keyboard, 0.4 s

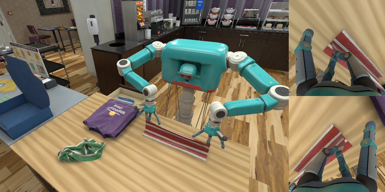R 14 687 757, -4 100 -9, 49 9 86, 0, tips 0 -4 124, 85 0 118, 0 4 127, -76 0 122. L 342 692 572, -4 100 -7, -48 -8 -87, 0, tips 0 1 123, 75 0 122, 0 -6 128, -83 0 119. Base. Camera 1590, -1 55 84, 100 2 0

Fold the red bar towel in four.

R> a18 r13 s33 i4 l2 L> a19 r14 s33 i4 l2
